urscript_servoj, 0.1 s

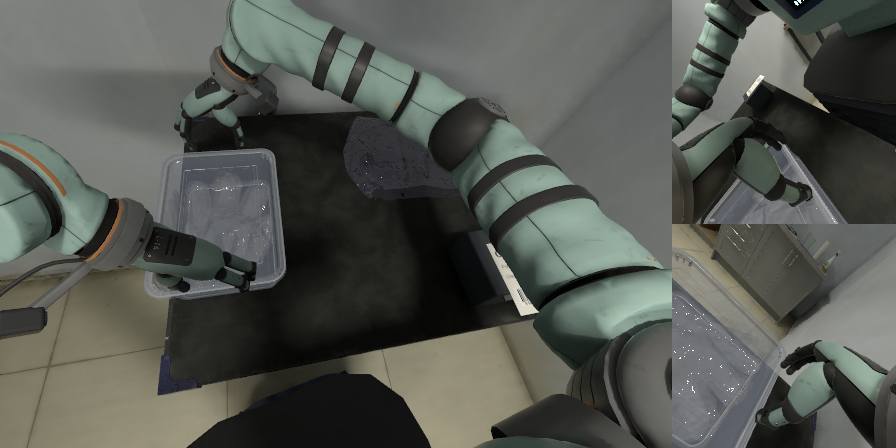R joints 88 35 -51 76 112 -81 -2, 607 12 100, -1 0 -100, 21 98 0, 60, tips 13 3 105, 17 76 105, 4 76 106. L joints 98 66 -77 133 118 -55 -8, 362 48 101, 1 -1 -100, 25 97 0, 60, tips 13 -3 104, 18 -76 105, 4 -76 106. Torso joints 126. Base. Head -20 44. Camera 218 -27 461, 44 -25 -86, -33 -94 10
servoj([1.5372, 0.6023, -0.8968, 1.3184, 1.9476, -1.4195, -0.0300]) # right
rq_move(65) # right
set_thumb([0.013, 0.003, 0.105]) # right
set_index([0.017, 0.076, 0.105]) # right
set_middle([0.004, 0.076, 0.106]) # right
servoj([1.7048, 1.1478, -1.3405, 2.3147, 2.0645, -0.9559, -0.1362]) # left
rq_move(65) # left
set_thumb([0.013, -0.003, 0.104]) # left
set_index([0.018, -0.076, 0.105]) # left
set_middle([0.004, -0.076, 0.106]) # left
set_torso([0.126])
set_base([0.000, 0.000, 0.0000])
set_head([-0.3479, 0.7666])

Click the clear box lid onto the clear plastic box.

servoj([1.5492, 0.5680, -0.8848, 1.2130, 1.9548, -1.4248, -0.1047]) # right
rq_move(66) # right
set_middle([0.004, 0.076, 0.105]) # right
servoj([1.6949, 1.1592, -1.3480, 2.3792, 2.0148, -0.9382, -0.0921]) # left
set_index([0.018, -0.075, 0.105]) # left
set_middle([0.003, -0.076, 0.105]) # left
set_base([0.000, 0.000, -0.0001])
